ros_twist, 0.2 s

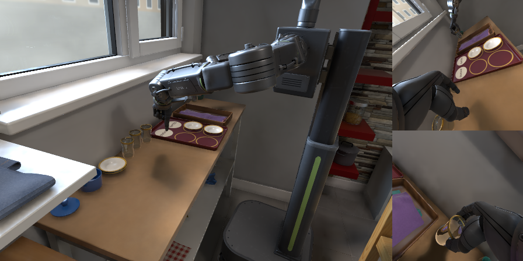R 609 -201 109, 0 0 -100, 97 22 0, 38, tips 13 14 104, 20 64 105, 5 65 105, -8 35 47, -18 35 42. L 420 379 152, 0 -1 -100, -62 79 0, 21, tips 13 -16 105, 13 -63 106, 5 -37 63, -8 -34 55, -18 -33 50. Base. Camera -35 1045 514, 40 -81 -43, -88 -47 5

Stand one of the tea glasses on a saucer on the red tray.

right_twist: {linear: {x: -0.063, y: 0.112, z: 0.015}, angular: {x: 0.00, y: 0.00, z: 0.08}}
right_gripper: {position: 0.023}
right_thumb: {thumb_x: 0.000, thumb_y: 0.000, thumb_z: 0.000}
right_index: {index_x: 0.000, index_y: 0.000, index_z: 0.000}
right_middle: {middle_x: 0.000, middle_y: 0.000, middle_z: 0.000}
right_ring: {ring_x: 0.000, ring_y: 0.000, ring_z: 0.000}
right_little: {little_x: 0.000, little_y: 0.000, little_z: 0.000}
left_twist: {linear: {x: 0.000, y: 0.000, z: 0.000}, angular: {x: 0.00, y: 0.00, z: 0.00}}
left_gripper: {position: 0.021}
left_thumb: {thumb_x: 0.000, thumb_y: 0.000, thumb_z: 0.000}
left_index: {index_x: 0.000, index_y: 0.000, index_z: 0.000}
left_middle: {middle_x: 0.000, middle_y: 0.000, middle_z: 0.000}
left_ring: {ring_x: 0.000, ring_y: 0.000, ring_z: 0.000}
left_little: {little_x: 0.000, little_y: 0.000, little_z: 0.000}
cmd_vel: {linear: {x: 0.000, y: 0.000}, angular: {z: 0.00}}
